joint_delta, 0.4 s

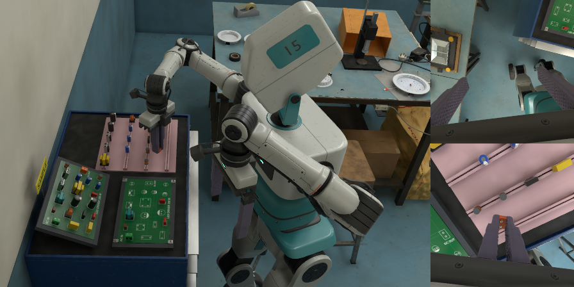R joints 101 71 -88 125 -79 99 113, 349 -298 52, -1 -1 -100, -85 -53 1, 12. L joints 151 44 -110 89 -47 115 -133, 364 258 321, 0 0 -100, 0 -100 0, 128. Torso joints 379. Base. Camera 763 949 1202, -34 -68 -65, -91 40 7

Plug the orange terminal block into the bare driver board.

R479290503386486475301488 L501499501496501502499500 T498
